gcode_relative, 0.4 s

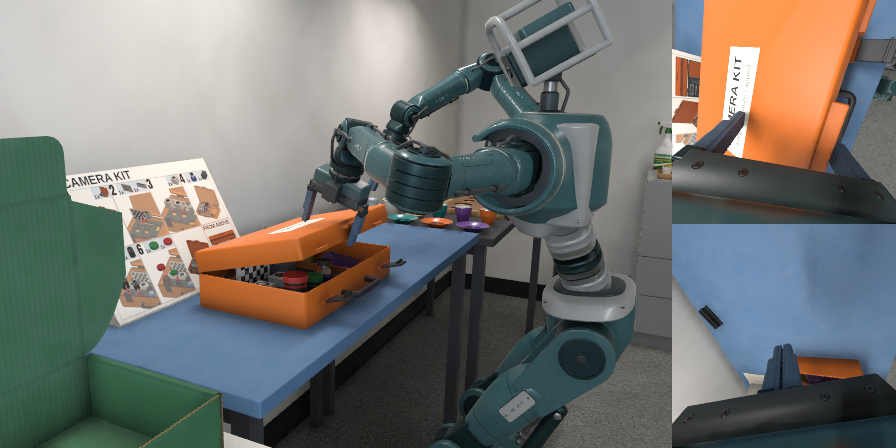R 481 -92 183, 34 17 -92, -94 -2 -35, 1. L 398 293 151, 35 -14 -93, -94 -2 -35, 104. Base. Camera -187 1334 417, 47 -86 -21, -88 -48 1

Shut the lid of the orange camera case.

T1 G91 G1 X0.0 Y0.0 Z0.0 A0.0 B0.0 C0.0 S5.4
T2 G91 G1 X-3.7 Y0.3 Z-14.7 A-0.1 B2.6 C0.0 S108.1
